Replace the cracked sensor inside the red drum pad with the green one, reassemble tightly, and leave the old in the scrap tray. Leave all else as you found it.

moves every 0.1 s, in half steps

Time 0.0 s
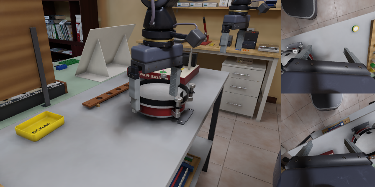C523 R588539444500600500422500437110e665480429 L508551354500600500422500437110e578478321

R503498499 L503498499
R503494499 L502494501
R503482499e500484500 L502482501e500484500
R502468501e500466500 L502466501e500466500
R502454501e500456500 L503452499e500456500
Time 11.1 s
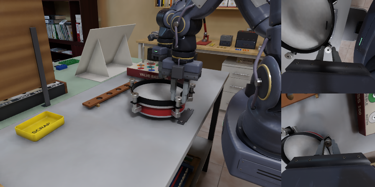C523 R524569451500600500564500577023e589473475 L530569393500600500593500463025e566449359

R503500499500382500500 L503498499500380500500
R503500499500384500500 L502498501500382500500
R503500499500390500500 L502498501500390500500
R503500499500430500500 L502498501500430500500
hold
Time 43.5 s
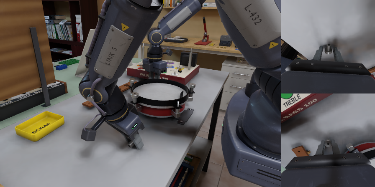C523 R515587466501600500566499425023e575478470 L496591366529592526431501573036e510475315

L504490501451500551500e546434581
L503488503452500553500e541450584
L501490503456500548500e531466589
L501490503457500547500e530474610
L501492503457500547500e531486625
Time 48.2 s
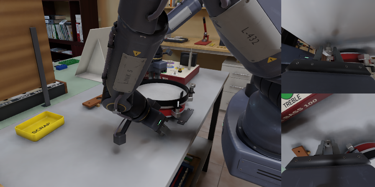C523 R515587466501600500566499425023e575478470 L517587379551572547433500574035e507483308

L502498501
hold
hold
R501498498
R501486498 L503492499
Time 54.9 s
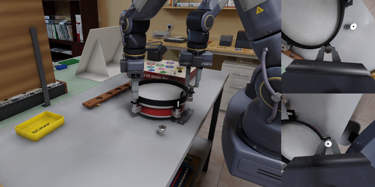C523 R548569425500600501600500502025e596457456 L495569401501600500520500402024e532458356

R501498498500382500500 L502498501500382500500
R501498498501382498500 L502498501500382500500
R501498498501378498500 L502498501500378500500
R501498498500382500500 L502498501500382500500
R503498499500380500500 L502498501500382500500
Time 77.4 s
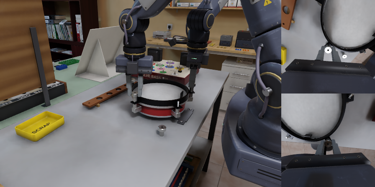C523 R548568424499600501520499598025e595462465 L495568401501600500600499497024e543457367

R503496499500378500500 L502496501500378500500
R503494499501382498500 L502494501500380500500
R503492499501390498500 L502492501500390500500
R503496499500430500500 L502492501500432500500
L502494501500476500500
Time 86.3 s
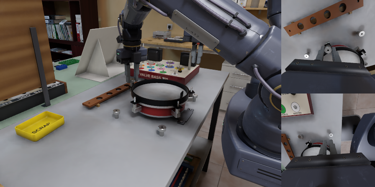C523 R556552447501600500587499450010e622452456 L491569437500600500582500558025e505486363

L501498498500386500500
L501498498500382500500
L501498498500382500500
L501498498500380500500
L501498498500380500500
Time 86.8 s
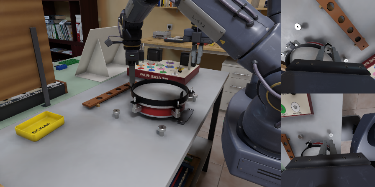C523 R556552447501600500587499450010e622452456 L491569437500600500485500599025e511480367

L501498498499384502500
L501498498499382502500
L501498498500382500500
L501498498500382500500
L501498498500382500500
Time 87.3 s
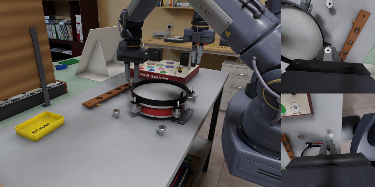C523 R556552447501600500587499450010e622452456 L491569437500600500405500531025e517476371

L501498498500384500500
L501498498500384500500
L501498498500380500500
L501498498500382500500
L501498498498384499500
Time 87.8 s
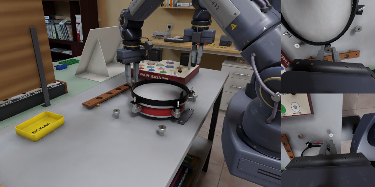C523 R556552447501600500587499450010e622452456 L491569437500600500430500429025e524473376

L501498498500382500500
L501498498500384500500
L501498498500382500500
L501498498499382502500
L501498498499384502500
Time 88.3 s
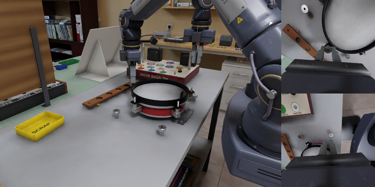C523 R556552447501600500587499450010e622452456 L491569437501600500532500405025e532472382

L501498498500382500500
L501498498500384500500
L501498498500384500500
L501498498498382499500
L501498498498380499500
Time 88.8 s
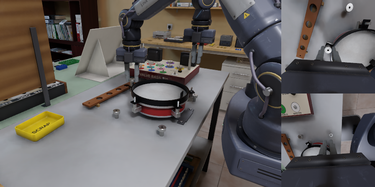C523 R556552447501600500587499450010e622452456 L491569437501600501599499485025e540472388

L501498498499382502500
L501498498499382502500
L501498498500390500500
L501498498500432500500
hold
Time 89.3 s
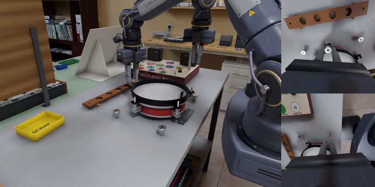C523 R556552447501600500587499450010e622452456 L491569437500600501576500565025e547475395

hold
hold
L501498498500500500510
hold
hold
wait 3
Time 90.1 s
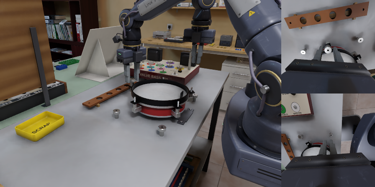C523 R556552447501600500587499450010e622452456 L491569437500600501576499566035e547475395

L501500498500526500500
L501500498500574500500
L501498498500608500500
L503498497500620500500
L501498498500620500500
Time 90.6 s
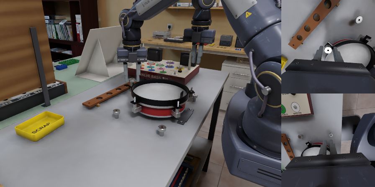C523 R556552447501600500587499450010e622452456 L491569437500600500600500501035e542473390

L501498498500618500500
L501498498500620500500
L503500497501618498500
L501498496501620498500
L501498498500620500500
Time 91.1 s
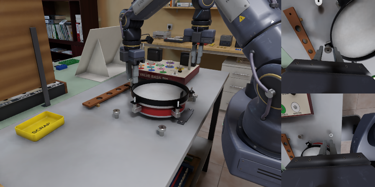C523 R556552447501600500587499450010e622452456 L491569437501600500545500411035e534472383

L501500498500620500500
L501498498501620498500
L501498498500622500500
L501500498500618500500
L503500499500620500500
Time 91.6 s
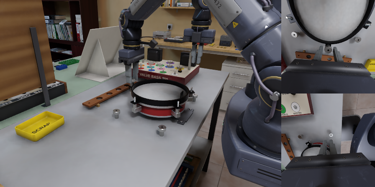C523 R556552447500600500587499450010e622452456 L491569437500600499439500421035e526473378

L501498498500620500500
L501498498500616500500
L501498498500618500500
L501498496500618500500
L501498498500618500500
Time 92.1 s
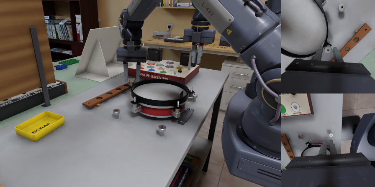C523 R556552447501600500587499450010e622452456 L491569437499600499402500521035e519475372

L501500498500618500500
L503500499500618500500
L503498499500618500500
L501498498500622500500
L501500498500620500500
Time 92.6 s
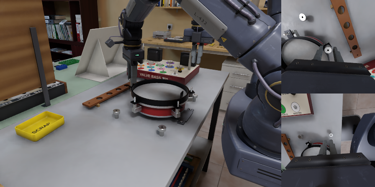C523 R556552447501600500587499450010e622452456 L491569437499600500476500597035e512479367

L501500498500620500500
L503498499500620500500
L503498499500616500500
L501500498500592500480
L501500498500544500500
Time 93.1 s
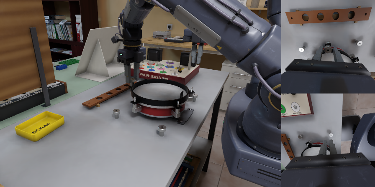C523 R556552447501600500587499450010e622452456 L491569437500600500572500569035e507484364

hold
hold
L501498498500500500500
hold
L501498498500474500500
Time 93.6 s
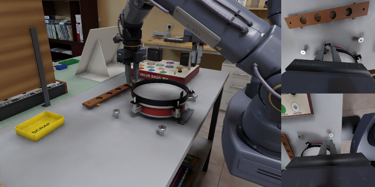C523 R556552447501600500587499450010e622452456 L491569437500600500576500565025e506485364

L501498498500426500500
L501498498500392500500
L501498498500382500500
L501498498500378500500
L501498498500380500500
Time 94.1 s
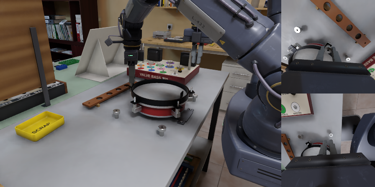C523 R556552447501600500587499450010e622452456 L491569437500600500494500600025e511480367

L501498498500380500500
L501498498500382500500
L501498498499380502500
L501498498499382502500
L501498498500382500500
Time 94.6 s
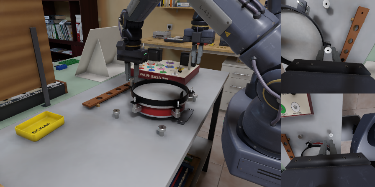C523 R556552447501600500587499450010e622452456 L491569437500600500408500538025e518476372

L501498498500378500500
L501498498500380500500
L501498498500382500500
L501498498500380500500
L501498498500382500500
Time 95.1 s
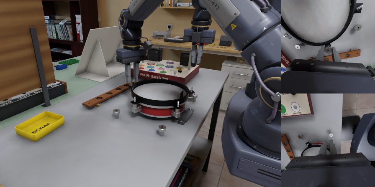C523 R556552447501600500587499450010e622452456 L491569437500600500426500433025e525473377

L501498498500380500500
L501498498500380500500
L501498498500382500500
L501498498500380500500
L501498498500382500500
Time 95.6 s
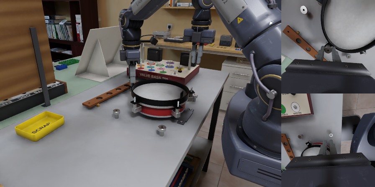C523 R556552447501600500587499450010e622452456 L491569437501600500528500404025e533472383

L501498498500380500500
L501498498497382501500
L501498498497378501500
L501498498500380500500
L501498498500380500500
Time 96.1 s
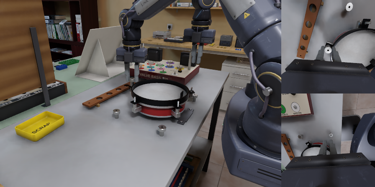C523 R556552447501600500587499450010e622452456 L491569437500600500599500484025e541473389

L501498498500380500500
L501498498500382500500
L501498498500406500500
L501498498500454500500
hold
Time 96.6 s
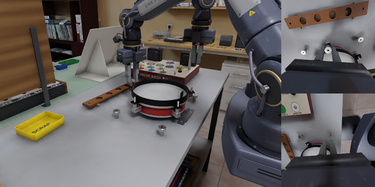C523 R556552447501600500587499450010e622452456 L491569437500600501576499565025e548475395

hold
L501498498500500500510
hold
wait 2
L501498498
hold
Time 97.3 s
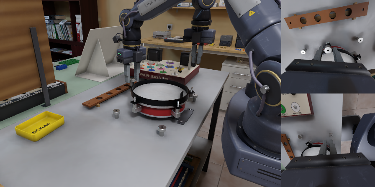C523 R556552447501600500587499450010e622452456 L491569437500600501576499565035e548475395

L501498498500508500500
L501498498500550500500
L501498496500594500500
L501500496500614500500
L503500499500618500500
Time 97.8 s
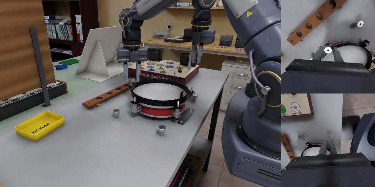C523 R556552447501600500587499450010e622452456 L491569437500600500599500514035e543473391

L501498498500622500500
L501498498500618500500
L501498498500620500500
L503498499501620498500
L501498496501620498500
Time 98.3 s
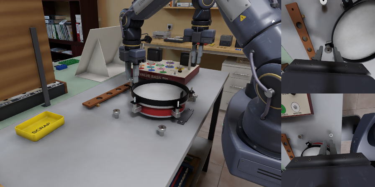C523 R556552447500600500587499450010e622452456 L491569437500600500554500416035e535472384

L501500496500618500500
L501500498500620500500
L501498498500618500500
L501498498501620498500
L503498497501620498500
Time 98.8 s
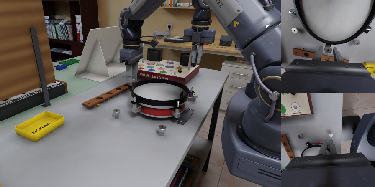C523 R556552447500600500587499450010e622452456 L491569437500600499448500414035e527473378

L501498498500620500500
L501500498500620500500
L501500498500618500500
L501498498500620500500
L503498499500620500500
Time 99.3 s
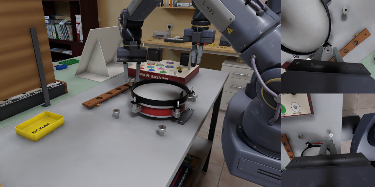C523 R556552447501600500587499450010e622452456 L491569437500600499400500509035e519475373

L501498498500620500500
L501500498500618500500
L501500498501620498500
L503500499501618498500
L503498499500620500500
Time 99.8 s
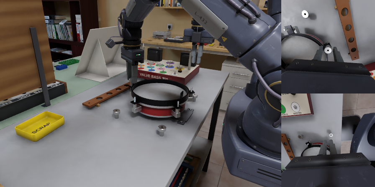C523 R556552447501600500587499450010e622452456 L491569437500600500466500594035e513479368

L503498499502618501500
L501498498502616501500
L501498498500618500500
L503498499500612500480
L501500498500572500500
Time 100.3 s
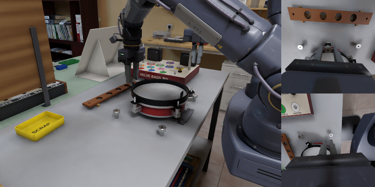C523 R556552447501600500587499450010e622452456 L491569437500600500568500573035e507484364

L501500498500524500500
hold
hold
L501498498500500500500
L501498498500492500500
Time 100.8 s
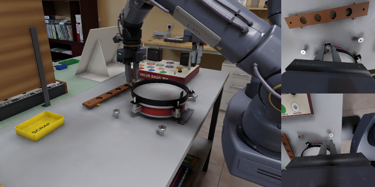C523 R556552447501600500587499450010e622452456 L491569437500600500576500566025e507484364

L501498498500450500500
L501498498500406500500
L501498498500384500500
L501498498500382500500
L501498498500378500500
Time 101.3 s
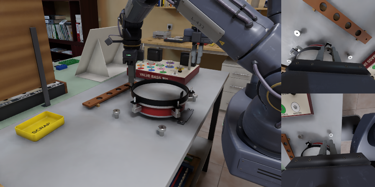C523 R556552447501600500587499450010e622452456 L491569437500600500505500600025e511481367

L501498498499380502500
L501498498499378502500
L501498498500382500500
L501498498500382500500
L501498498500382500500
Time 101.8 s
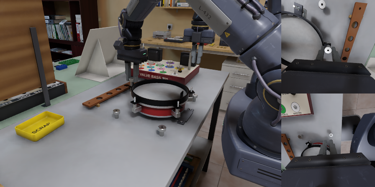C523 R556552447501600500587499450010e622452456 L491569437500600500412500548025e517476371

L501498498500380500500
L501498498500380500500
L501498498498378499500
L501498498498378499500
L501498498500380500500
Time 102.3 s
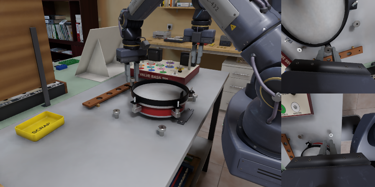C523 R556552447501600500587499450010e622452456 L491569437501600499419500441025e525473376

L501498498499380502500
L501498498499382502500
L501498498500380500500
L501498498500384500500
L501498498499382502500
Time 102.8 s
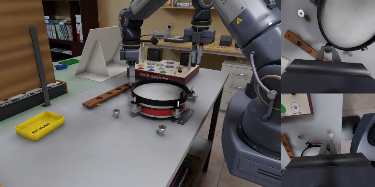C523 R556552447501600500587499450010e622452456 L491569437501600500518500402025e532472382

L501498498499382502500
L501498498500382500500
L501498498500378500500
L501498498499382502500
L501498498499380502500
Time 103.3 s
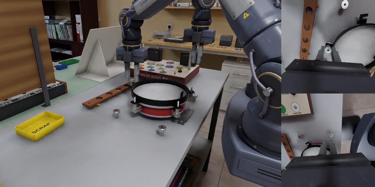C523 R556552447501600500587499450010e622452456 L491569437500600501596500473025e541472389

L501498498500378500500
L501498498500380500500
L501498498500390500500
L501498498500432500500
L501498498500474500500
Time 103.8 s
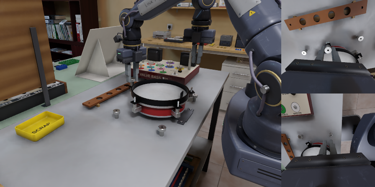C523 R556552447501600500587499450010e622452456 L491569437500600501577500564024e548475395

hold
hold
L501498498500502500511
hold
hold
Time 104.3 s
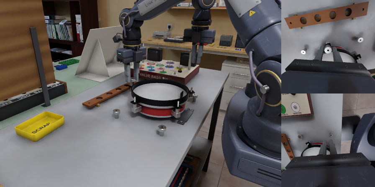C523 R556552447501600500587499450010e622452456 L491568437500600501576500565034e548475395

hold
L501498498500508500500
L501498498500548500500
L501498498500594500500
L501500496500616500500
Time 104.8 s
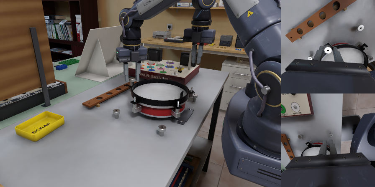C523 R556552447501600500587499450010e622452456 L491568437500600500597500524035e545474393

L503500497500620500500
L503498499500620500500
L501498498500620500500
L501498498500622500500
L501498496501618498500
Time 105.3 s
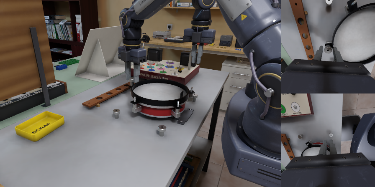C523 R556552447501600500587499450010e622452456 L491568437500600500564500423035e537472386

L501498498501620498500
L501500498500620500500
L501500498500620500500
L501498496500618500500
L501498496500620500500
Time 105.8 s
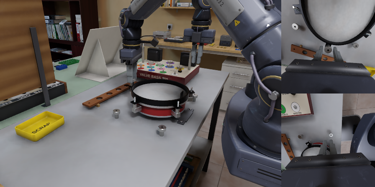C523 R556552447501600500587499450010e622452456 L491568437500600500459500409035e529472379

L501498498500620500500
L501498498501622498500
L503498499500620500500
L503500499500616500500
L503500499500618500500
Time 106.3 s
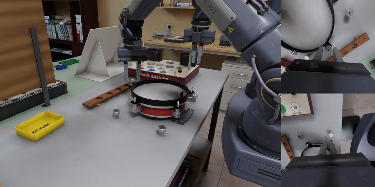C523 R556552447500600500587499450010e622452456 L491568437500600499400500498035e521474374

L499500497500620500500
L501498498500620500500
L501498498500618500500
L501498498500618500500
L503500499500618500500
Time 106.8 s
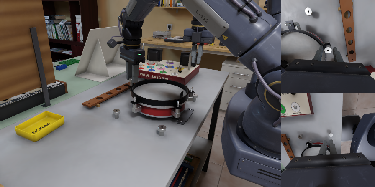C523 R556552447501600500587499450010e622452456 L491568437499600500455500589035e514478369

L503500499500618500500
L501500498500620500500
L501498498500620500500
L501498498500618500500
L503498499501612498480
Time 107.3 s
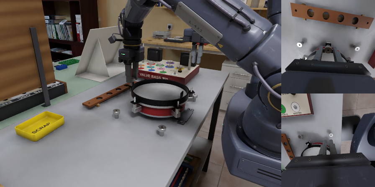C523 R556552447501600500587499450010e622452456 L491568437500600500561500579035e508483365

L503498499501568498500
L501498498500524500500
hold
hold
hold
L501500498500492500500
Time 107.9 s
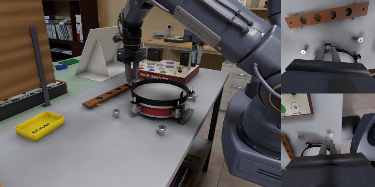C523 R556552447501600500587499450010e622452456 L491568437500600500576500566024e507484364

L501500498500450500500
L501500498499406502500
L501500498499384502500
L501500498500382500500
L501500498500382500500
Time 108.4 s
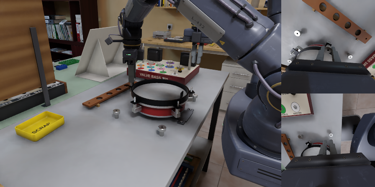C523 R556552447501600500587499450010e622452456 L491568437500600500506500600024e511480367

L501500498499378502500
L501500498499378502500
L501500498500382500500
L501498498500380500500
L501498498500382500500
